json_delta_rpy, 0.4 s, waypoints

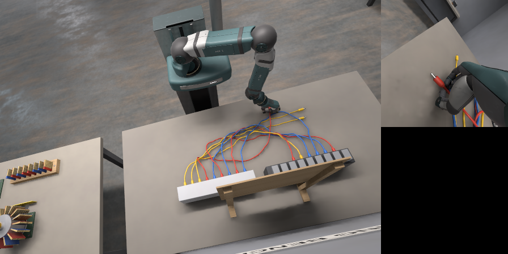R 207 408 816, 16 -2 -99, 15 99 0, 5, tips 18 32 106, 18 61 107, 7 43 74. Base. Camera 799 75 2004, -45 -11 -89, 12 98 -18

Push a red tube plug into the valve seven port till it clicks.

{"arm": {"position": {"x": -0.1, "y": -0.6, "z": -1.8}, "rotation": {"roll": -0.2, "pitch": -0.1, "yaw": 0.0}, "grip": 0.00, "thumb": {"thumb_x": 0.0, "thumb_y": 5.0, "thumb_z": 0.1}, "index": {"index_x": 1.2, "index_y": -6.4, "index_z": 1.3}, "middle": {"middle_x": 0.0, "middle_y": 0.1, "middle_z": -0.7}}}
